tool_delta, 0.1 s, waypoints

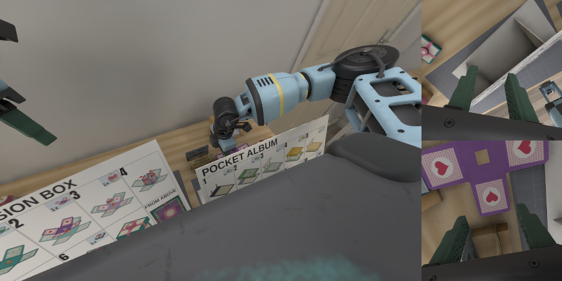R 41 483 309, -1 100 0, 41 0 -91, 62. L -314 194 164, 0 100 1, 92 0 -40, 36. Base. Head -22 53. Camera 1366, 0 80 61, 100 0 0

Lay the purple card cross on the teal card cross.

R500501505500500499500 L500500500 B500500500 E500499
